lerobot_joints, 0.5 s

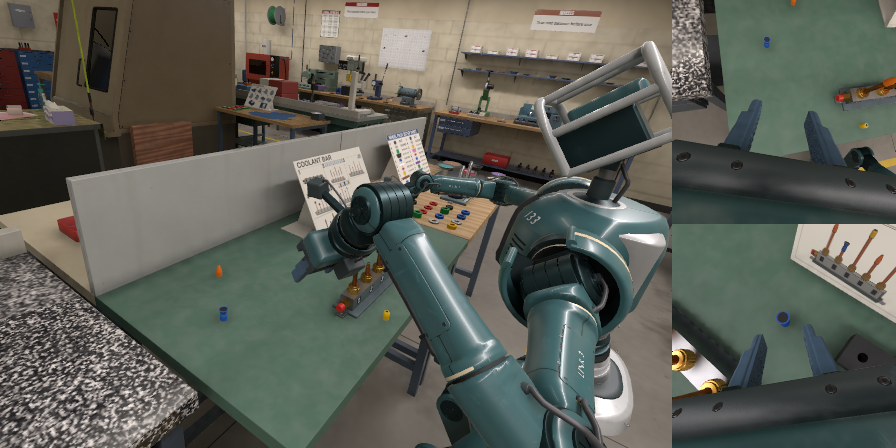R joints 70 55 -71 100 -98 54 -6, 559 -186 96, 44 47 -77, 74 -68 1, 42. L joints 137 99 -105 118 -82 82 3, 399 409 266, 58 -22 -78, -35 -94 0, 50. Torso joints 371. Base. Camera 116 833 586, 46 -78 -42, -83 -54 10
{"right_j1.pos": 70.0, "right_j2.pos": 54.9, "right_j3.pos": -70.9, "right_j4.pos": 99.9, "right_j5.pos": -97.6, "right_j6.pos": 54.5, "right_j7.pos": -5.7, "right_grip.pos": 38, "left_j1.pos": 137.1, "left_j2.pos": 98.6, "left_j3.pos": -105.1, "left_j4.pos": 118.5, "left_j5.pos": -81.8, "left_j6.pos": 82.4, "left_j7.pos": 2.8, "left_grip.pos": 45, "t1.pos": 370.8, "forward.pos": 0.0, "left.pos": 0.0, "turn_left.pos": 0.0}

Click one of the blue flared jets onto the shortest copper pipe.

{"right_j1.pos": 67.7, "right_j2.pos": 49.3, "right_j3.pos": -72.2, "right_j4.pos": 93.6, "right_j5.pos": -98.0, "right_j6.pos": 51.7, "right_j7.pos": -10.5, "right_grip.pos": 38, "left_j1.pos": 137.1, "left_j2.pos": 98.5, "left_j3.pos": -105.0, "left_j4.pos": 118.9, "left_j5.pos": -82.5, "left_j6.pos": 82.4, "left_j7.pos": 3.5, "left_grip.pos": 45, "t1.pos": 370.8, "forward.pos": 0.0, "left.pos": 0.1, "turn_left.pos": 0.0}
